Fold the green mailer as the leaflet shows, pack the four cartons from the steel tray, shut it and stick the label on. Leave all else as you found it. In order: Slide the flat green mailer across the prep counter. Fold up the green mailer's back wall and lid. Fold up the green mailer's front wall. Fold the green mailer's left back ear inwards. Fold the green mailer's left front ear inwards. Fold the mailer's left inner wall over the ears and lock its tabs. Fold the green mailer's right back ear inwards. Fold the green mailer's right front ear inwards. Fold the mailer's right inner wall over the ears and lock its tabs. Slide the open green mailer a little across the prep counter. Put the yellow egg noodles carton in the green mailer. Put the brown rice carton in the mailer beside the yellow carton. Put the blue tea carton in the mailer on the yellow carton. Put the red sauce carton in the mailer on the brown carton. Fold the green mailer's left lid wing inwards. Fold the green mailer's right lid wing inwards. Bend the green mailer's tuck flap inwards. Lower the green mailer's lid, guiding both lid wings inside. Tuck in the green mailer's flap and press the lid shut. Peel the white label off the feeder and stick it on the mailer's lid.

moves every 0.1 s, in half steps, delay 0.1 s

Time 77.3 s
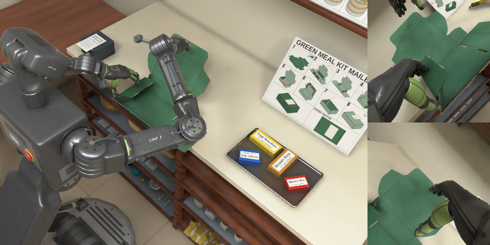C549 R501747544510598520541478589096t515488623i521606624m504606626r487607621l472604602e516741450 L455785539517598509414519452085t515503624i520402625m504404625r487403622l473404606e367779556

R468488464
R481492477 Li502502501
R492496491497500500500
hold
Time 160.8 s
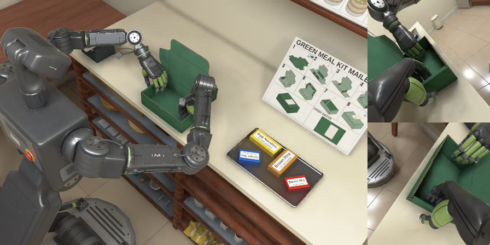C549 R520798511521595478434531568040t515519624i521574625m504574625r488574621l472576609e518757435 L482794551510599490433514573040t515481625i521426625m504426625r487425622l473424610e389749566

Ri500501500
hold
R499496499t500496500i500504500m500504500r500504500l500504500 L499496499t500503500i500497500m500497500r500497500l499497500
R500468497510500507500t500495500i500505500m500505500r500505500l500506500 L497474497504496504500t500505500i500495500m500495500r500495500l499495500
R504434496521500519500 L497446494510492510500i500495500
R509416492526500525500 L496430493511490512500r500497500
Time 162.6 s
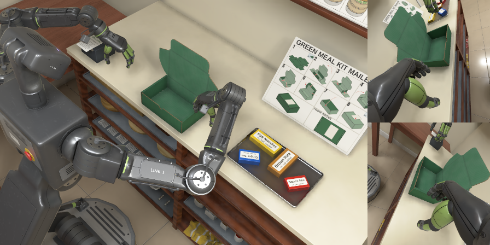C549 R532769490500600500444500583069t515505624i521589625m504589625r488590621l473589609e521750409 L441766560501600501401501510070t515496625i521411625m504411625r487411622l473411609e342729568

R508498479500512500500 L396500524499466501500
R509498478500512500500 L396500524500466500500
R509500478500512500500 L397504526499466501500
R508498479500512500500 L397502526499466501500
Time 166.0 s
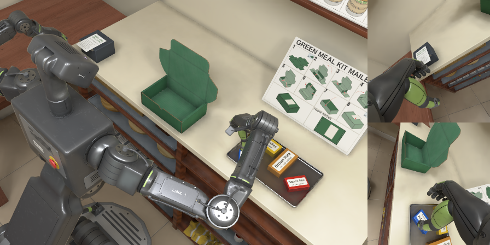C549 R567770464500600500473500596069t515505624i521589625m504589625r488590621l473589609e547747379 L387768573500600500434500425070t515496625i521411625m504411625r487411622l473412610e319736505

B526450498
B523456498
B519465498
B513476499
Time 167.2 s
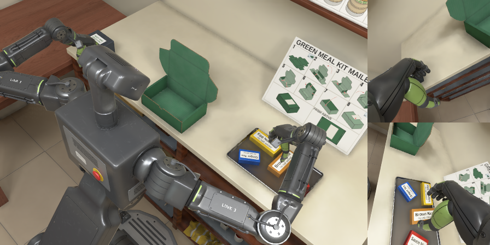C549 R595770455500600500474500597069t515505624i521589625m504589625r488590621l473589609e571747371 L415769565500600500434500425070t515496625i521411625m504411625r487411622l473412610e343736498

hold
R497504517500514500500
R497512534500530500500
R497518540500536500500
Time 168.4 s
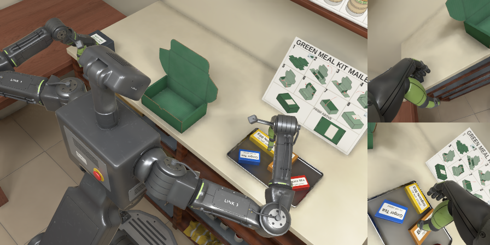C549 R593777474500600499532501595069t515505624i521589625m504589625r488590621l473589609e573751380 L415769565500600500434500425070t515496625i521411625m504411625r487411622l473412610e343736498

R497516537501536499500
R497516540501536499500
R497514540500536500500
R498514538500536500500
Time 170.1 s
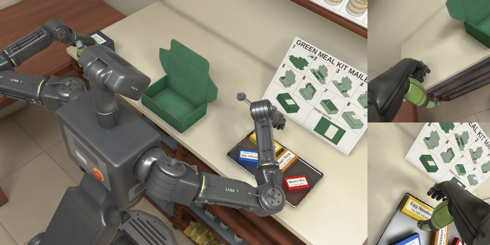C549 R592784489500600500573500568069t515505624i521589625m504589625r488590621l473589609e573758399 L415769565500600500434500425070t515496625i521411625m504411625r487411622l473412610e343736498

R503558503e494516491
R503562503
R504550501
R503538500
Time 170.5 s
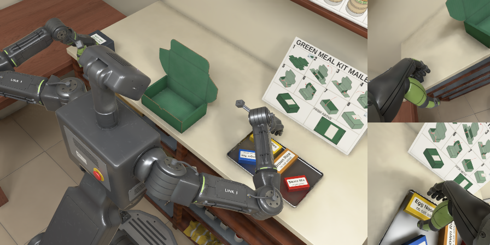C549 R592796490500600500573500568069t515505624i521589625m504589625r488590621l473589609e572762398 L415769565500600500434500425070t515496625i521411625m504411625r487411622l473412610e343736498

R500528500
R500514497
R500504497
hold
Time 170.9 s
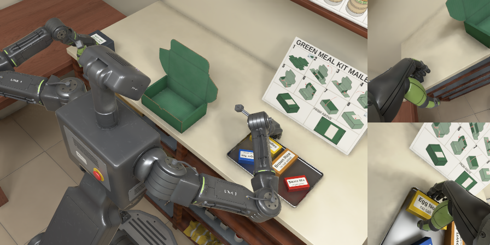C549 R592800490500600500573500568069t515505624i521589625m504589625r488590621l473589609e571763397 L415769565500600500434500425070t515496625i521411625m504411625r487411622l473412610e343736498

hold
Rt500512500i500488500m500488501r500487500l500490500
hold
Rt500512500i500488500m500488500r500488500l500490499
Rt500501500i500501500m500502500r499500500l500499499
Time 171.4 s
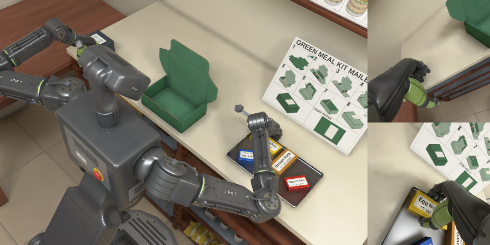C549 R592800490500600500573500568052t515513625i521580625m504580626r488579621l473580609e571763397 L415769565500600500434500425070t515496625i521411625m504411625r487411622l473412610e343736498

Rt501511499i499497500m500501499r500499500l500501500
Rt501521497i499492499m500498499r500498500
R501500499t501525495i500488498m500495498
Rm500495499r500496500
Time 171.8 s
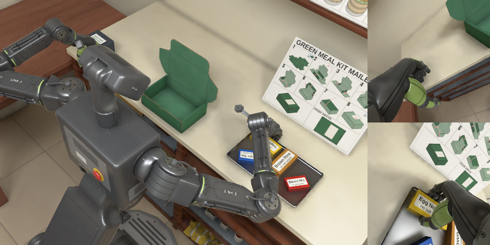C549 R592800490500600500573500568050t516516624i521580625m504581625r487580622l473580609e571763397 L415769565500600500434500425070t515496625i521411625m504411625r487411622l473412610e343736498

R501490499t501525495i500484498m500491499l500496500
R501474499t500525495
R501452499r501495499
R499436499
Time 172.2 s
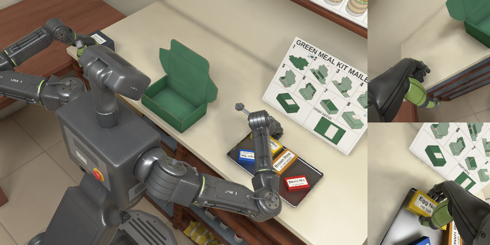C549 R592795490500600500573500568049t516516624i521579625m504580625r487579622l472576609e572762398 L415769565500600500434500425070t515496625i521411625m504411625r487411622l473412610e343736498

R500424500
R500420500
R501434499
R500468497
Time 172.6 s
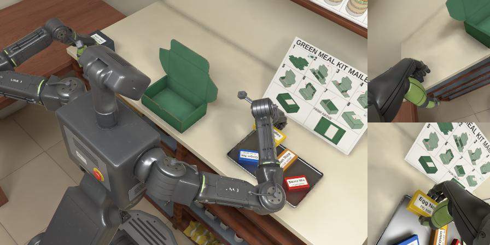C549 R592780490500600500573500568049t516515624i521579626m504579625r488579621l472576609e574756400 L415769565500600500434500425070t515496625i521411625m504411625r487411622l473412610e343736498

hold
hold
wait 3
R501496499
Rt499526494
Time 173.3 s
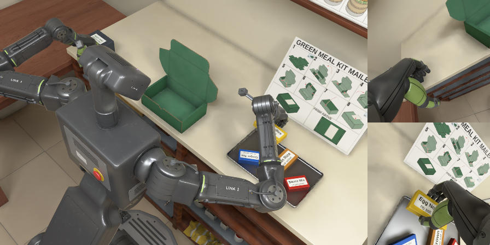C549 R592779490500600500573500568049t516515624i521579626m504579625r488579621l472576609e574756401 L415769565500600500434500425070t515496625i521411625m504411625r487411622l473412610e343736498

hold
hold
R484496501500484500500
R466494503500468500500
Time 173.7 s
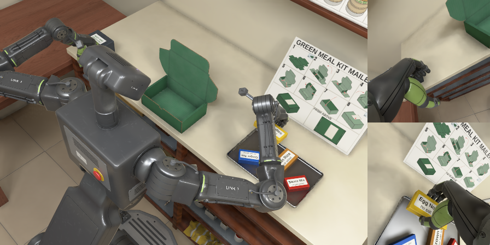C549 R592779490500600500572500569049t515515624i521579626m504579625r488579621l472576609e574756401 L415769565500600500434500425070t515496625i521411625m504411625r487411622l473412610e343736498

R459494504500462500500
R459494504500462500500e502494487
R459496504500462500500
R459494504500462500500
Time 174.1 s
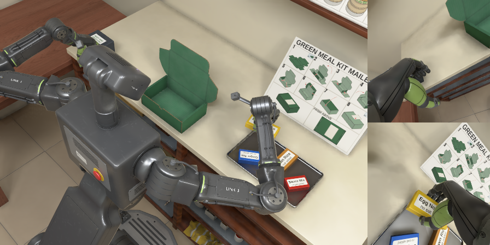C549 R583778492500600499550500586049t515515624i521579626m504579625r488579621l472576609e574755399 L415769565500600500434500425070t515496625i521411625m504411625r487411622l473412610e343736498

R460494502501464501500
R459494504501464501500
R458496502500464500500
R453496501500462500500
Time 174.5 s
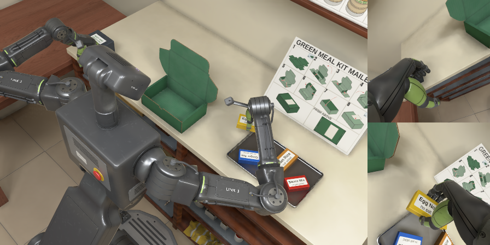C549 R573777493500600500521500598049t515515624i521579626m504579625r488579621l472576609e574755398 L415769565500600500434500425070t515496625i521411625m504411625r487411622l473412610e343736498

R449496497500462500500
R443498494500462500500
R439498492500464503500
R438498494500464503500
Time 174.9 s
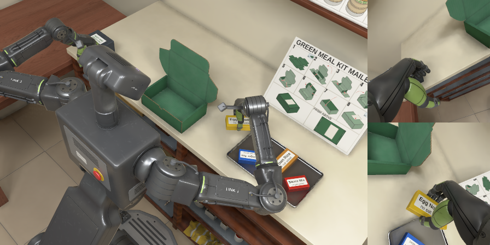C549 R563777492501600500496500600049t515515624i521579626m504579625r488579621l472576609e574756398 L415769565500600500434500425070t515496625i521411625m504411625r487411622l473412610e343736498

R436498492500462500500
R436500492500462500500
R438498497500464500500
R438498505500466500500
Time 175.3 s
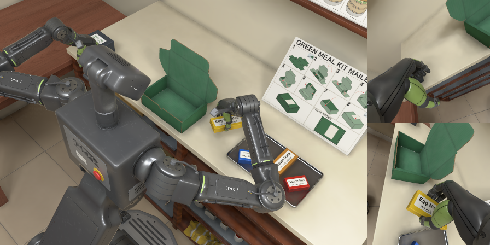C549 R547777491500600500465500594049t515515624i521579626m504579625r488579621l472576609e573758402 L415769565500600500434500425070t515496625i521411625m504411625r487411622l473412610e343736498

R436498523500472500500
R433500540499476501500
R432500556499480501500
R430500569501482501500
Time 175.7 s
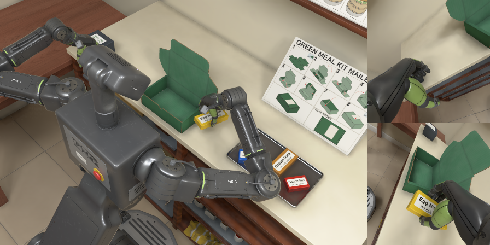C549 R532777500500600499448501585049t515515624i521579626m504579625r488579621l472576609e571759417 L415769565500600500434500425070t515496625i521411625m504411625r487411622l473412610e343736498

R429500576501484501500
R429500576501486501500
R430498574501486499500e462488587
R430498574501486499500e457482587
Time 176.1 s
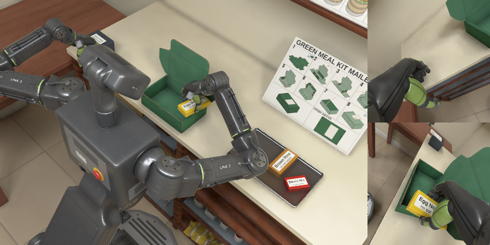C549 R516778517500600499438501579049t515515624i521579626m504579625r488579621l472576609e564758437 L415769565500600500434500425070t515496625i521411625m504411625r487411622l473412610e343736498

R430498574503486500500
R431502573503486500500
R437510567503486500500
R447522557501488501500
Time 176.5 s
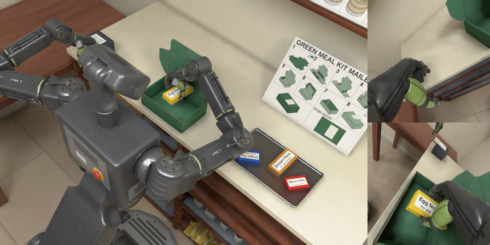C549 R501779533500600499430501571049t515515624i521579626m504579625r488579621l472576609e552755454 L415769565500600500434500425070t515496625i521411625m504411625r487411622l473412610e343736498

R470544538501490501500
R489564520503492500500
R500570506
R503566500500498500500
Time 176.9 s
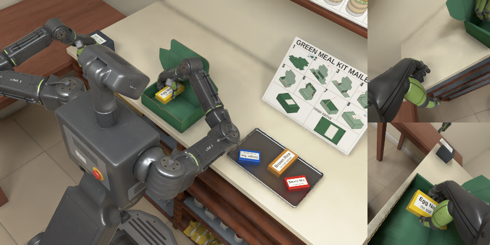C549 R497791539500600500426500567049t515515624i521579626m504579625r488579621l472576609e545761457 L415769565500600500434500425070t515496625i521411625m504411625r487411622l473412610e343736498

R503554500500498500500
R501538499
R501518499
hold
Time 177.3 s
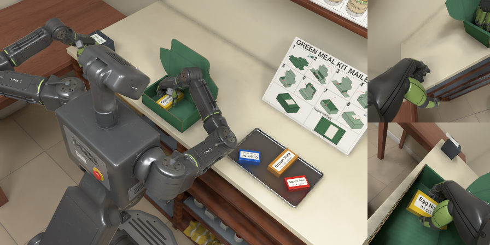C549 R497800539500600499425500566049t515515624i521579626m504579625r488579621l472576609e544765456 L415769565500600500434500425070t515496625i521411625m504411625r487411622l473412610e343736498

hold
R500500497t500520497i500489499m500494499r500497500
Rt500507500i500496500m500498500r500499500
Rt500499500i500501500m500501500r500501500l500501500
Rt500497500i500503500m500503500r500503500l500504500
Rt500496500i500505500m500505500r500505500l500506500
Rt500494500i500506500m500506500r500506500l500510500
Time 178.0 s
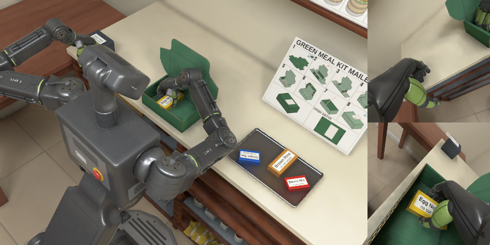C549 R497801539500600500425500566056t515512625i521582626m504583626r488582621l472580609e544765456 L415769565500600500434500425070t515496625i521411625m504411625r487411622l473412610e343736498

R501498499t500496500i500503500m500502500r500503500
Rt500499500
R500492497i500499500
R500468497
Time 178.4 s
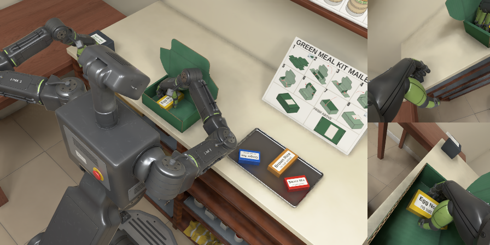C549 R497801539500600500425500566062t515508625i521586626m504585626r488586621l472587609e544765456 L415769565500600500434500425070t515496625i521411625m504411625r487411622l473412610e343736498

R499440496500502500500
R497420489500504500500e514458509
R502410482500504500500t500494500i500505500m500506500r500506500l501503500
R520426466500504500500
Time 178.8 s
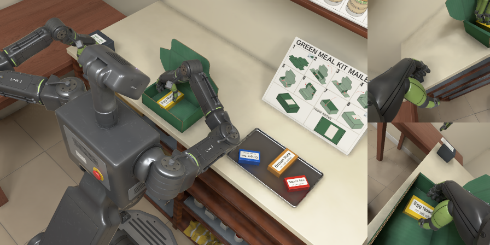C549 R497787538500600500427500568061t515509625i521585626m504585626r488586621l472587609e546760457 L415769565500600500434500425070t515496625i521411625m504411625r487411622l473412610e343736498

R539452448r500504500
R559474431500502500500r500501500l500503499
R569488424
R574496421
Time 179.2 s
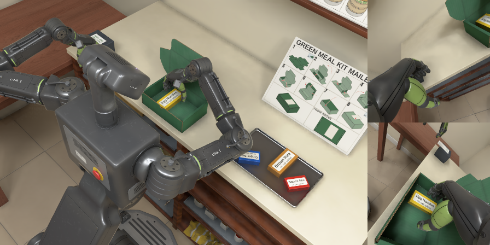C549 R506778526500600500428500569072t515503625i521590626m504591626r488591622l473592608e555756450 L415769565500600500434500425070t515496625i521411625m504411625r487411622l473412610e343736498

R576496420
R574496419
R573496420
R574496421
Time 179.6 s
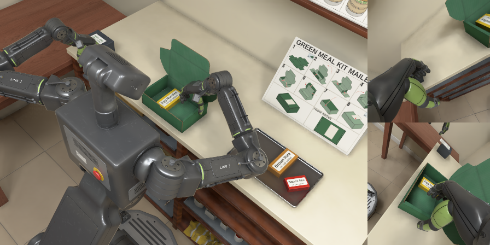C549 R525777507500600501428500569072t515503625i521590626m504591626r488591622l473593608e568759428 L415769565500600500434500425070t515496625i521411625m504411625r487411622l473412610e343736498

R577496424
R580498433e523490421
R585498444
R595496463
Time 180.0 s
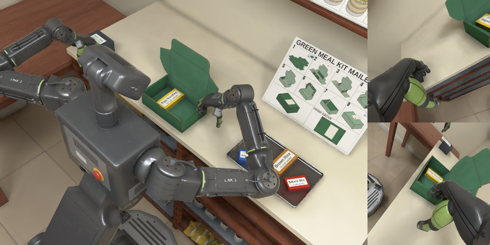C549 R540777494500600501428500569072t515503625i521590626m504591626r488591622l473593608e572759414 L415769565500600500434500425070t515496625i521411625m504411625r487411622l473412610e343736498

R602498478500502500500
R603500485
R606502483
R601506474499502499500
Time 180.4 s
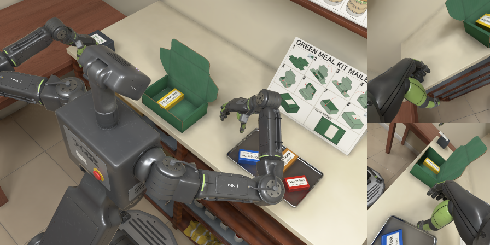C549 R564777489500600501428499570072t515503625i521590626m504591626r488591622l473593608e574756405 L415769565500600500434500425070t515496625i521411625m504411625r487411622l473412610e343736498

R597508461
R594512450
R591514444
R590516440
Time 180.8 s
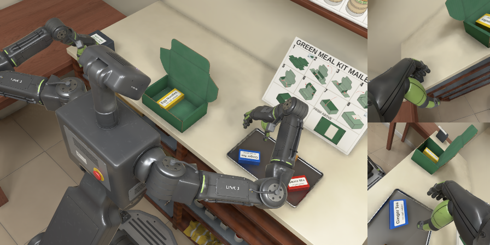C549 R585780479500600500429500571072t515503625i521590626m504591626r488591622l473593608e575754401 L415769565500600500434500425070t515496625i521411625m504411625r487411622l473412610e343736498

R590516440
R588516441500502500500
R581514446e504480496
R550506465
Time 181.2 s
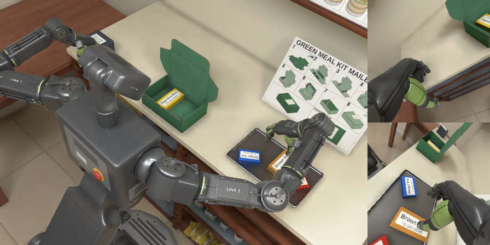C549 R602783468499600500430499571072t515503625i521590626m504591626r488591622l473593608e575752399 L415769565500600500434500425070t515496625i521411625m504411625r487411622l473412610e343736498

R517500486
hold
hold
hold
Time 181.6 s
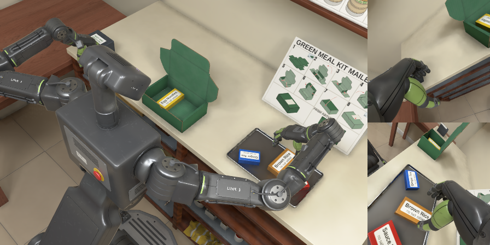C549 R606784465499600500430500571072t515503625i521590626m504591626r488591622l473593608e575750399 L415769565500600500434500425070t515496625i521411625m504411625r487411622l473412610e343736498

hold
R497530491
R495560483
R496564482
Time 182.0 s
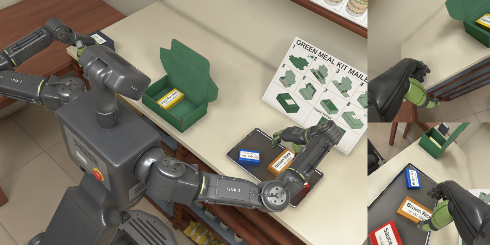C549 R605791463500600500430500571072t515503625i521590626m504591626r488591622l473593608e575753396 L415769565500600500434500425070t515496625i521411625m504411625r487411622l473412610e343736498

R497548489
R499538493
R500528497
R500516500
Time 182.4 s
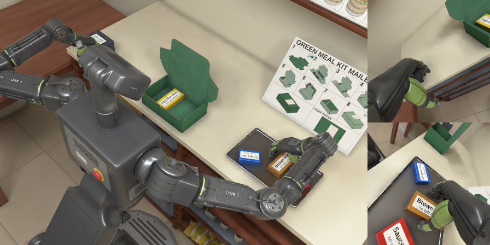C549 R605800461499600500430500571072t515503625i521590626m504591626r488591622l473593608e574757395 L415769565500600500434500425070t515496625i521411625m504411625r487411622l473412610e343736498

hold
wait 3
Rt500504500i500496500m500494500r500494500l500496501
Rt500510500i500490500m500488500r500488500l500490501
Rt500510500i500490500m500488500r500488500l500486501
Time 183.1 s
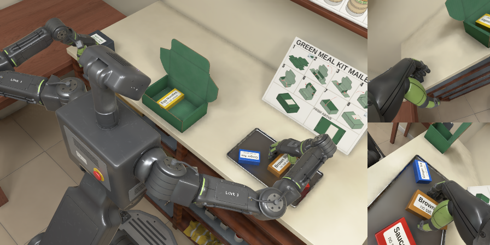C549 R605800462500600500430500571071t515504625i521589626m504589626r488590622l473592608e573757395 L415769565500600500434500425070t515496625i521411625m504411625r487411622l473412610e343736498

Rt500510500i500489500m500489500r500489500l500488500
Rt500509500i500495500m500494500r500495500l500495500
Rt500498500i500499500m500499500r500499500l500496500
Rt500509499i500496499m500498499r500499500
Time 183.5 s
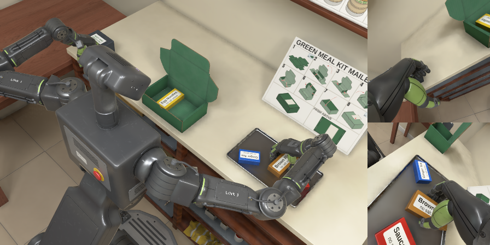C549 R605800462500600500430500571052t515511625i521578626m504578626r488578622l473575609e573757395 L415769565500600500434500425070t515496625i521411625m504411625r487411622l473412610e343736498

Rt501519497i500491498m500495498r500498499
R499496499t502527495i499487498m500493498r500497499
R499480499
R500462497t501527495i499484498m501490498l500497500
R501442499m501489498
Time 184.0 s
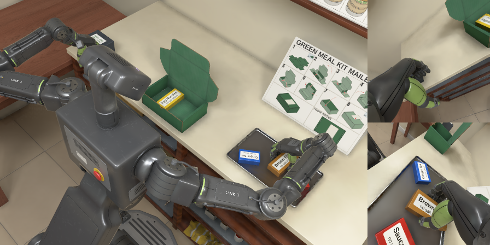C549 R605797462500600500430500571049t516513625i521578626m504578625r487578621l473574609e574756395 L415769565500600500434500425070t515496625i521411625m504411625r487411622l473412610e343736498

R499430499t500526495i500484497
R499422499m500490498
R499422499
R500450500
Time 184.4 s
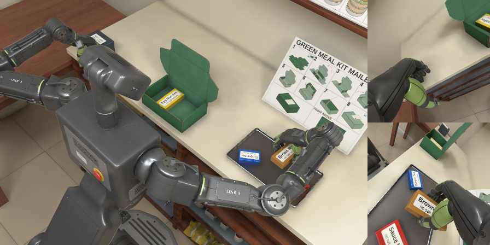C549 R605781461500600500430500571049t516513625i521577626m504577626r487577621l473572609e575750395 L415769565500600500434500425070t515496625i521411625m504411625r487411622l473412610e343736498

R500482500
hold
Rt499527494
R494498503
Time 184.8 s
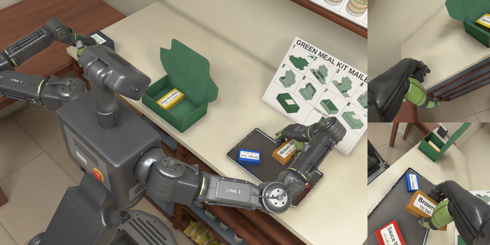C549 R605779462499600500430500571049t516513625i521577626m504577626r487577621l473572609e576750396 L415769565500600500434500425070t515496625i521411625m504411625r487411622l473412610e343736498

R462494527e499504496
R429492553e499508501
R413492566e498512513
R410494568500498500500e497514520
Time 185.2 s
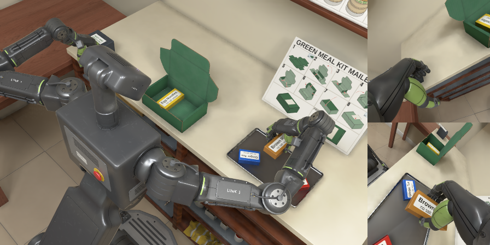C549 R595778469500600500430500571049t515513624i521577625m504577626r487577621l473572609e575751396 L415769565500600500434500425070t515496625i521411625m504411625r487411622l473412610e343736498

R413494566
R413492563
R412494556
R406496547
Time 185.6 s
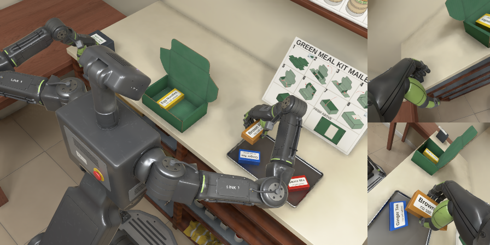C549 R574777485500600499429500570049t515513624i521577625m504577626r487577621l473572609e574754404 L415769565500600500434500425070t515496625i521411625m504411625r487411622l473412610e343736498

R402496532
R398496519
R398496513501498501500
R398498516
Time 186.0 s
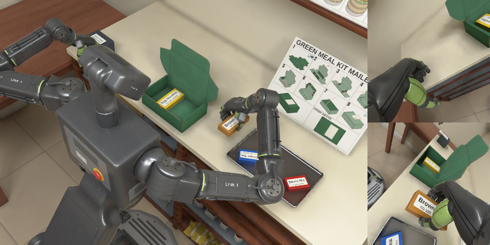C549 R555777491500600500429501570049t515513624i521577625m504577626r487577621l473572609e574757407 L415769565500600500434500425070t515496625i521411625m504411625r487411622l473412610e343736498

R406500530
R413500546e488502559
R422500563500498500500e482498576
R427500574e475496586
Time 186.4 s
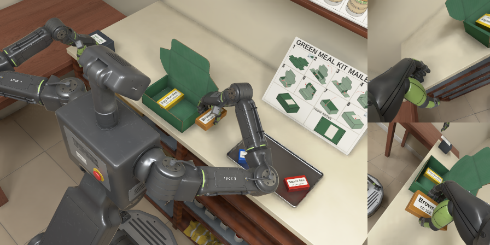C549 R532777501500600499428500570049t515513624i521577625m504577626r487577621l473572609e570758421 L415769565500600500434500425070t515496625i521411625m504411625r487411622l473412610e343736498

R430500580
R431502579
R437508573
R447518563
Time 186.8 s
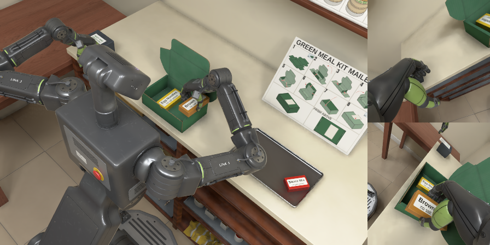C549 R519778517500600499428501569049t514513624i521577625m504577626r487577621l473572609e565758435 L415769565500600500434500425070t515496625i521411625m504411625r487411622l473412610e343736498

R466542545503498500500
R486564522503496500500
R500574508503496500500
R503568503
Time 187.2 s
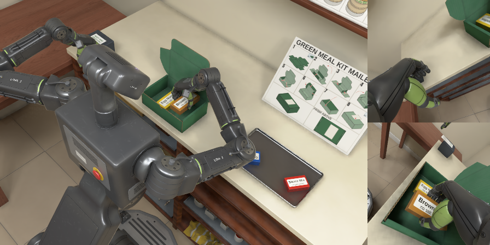C549 R512791526500600500426500568049t514513624i521577625m504577626r487577621l473572609e557763443 L415769565500600500434500425070t515496625i521411625m504411625r487411622l473412610e343736498

R503556500500498500500
R501538499
R501520499
hold
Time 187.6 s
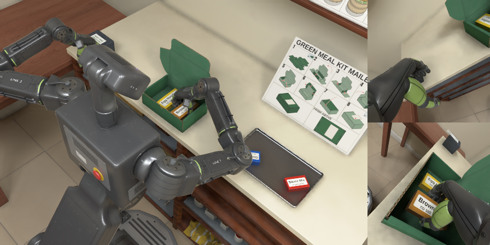C549 R513801526500600500426500567049t514513624i521577625m504577626r487577621l473572609e556768442 L415769565500600500434500425070t515496625i521411625m504411625r487411622l473412610e343736498

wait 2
R500500497t500521497i500489498m501493498
Rt500507500i500496500m500497500r500499500
Rt500499500i500501500m500501500r500501500l500501500
Rt500497500i500503500m500503500r500504500l500504500
Rt500496500i500505500m500505500r500506500l500506500
R501500499t500496500i500507500m500508500r500506500l499514500
